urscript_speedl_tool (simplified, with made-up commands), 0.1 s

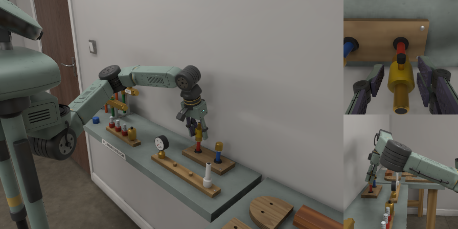R 113 439 897, 22 95 21, -68 -1 73, 48. Camera 542, 0 37 93, 100 -1 0

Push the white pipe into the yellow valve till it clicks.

speedl(in_tool([0.013, 0.000, -0.048, 0.00, 0.00, 0.00]), a=5)
rq_move(152)
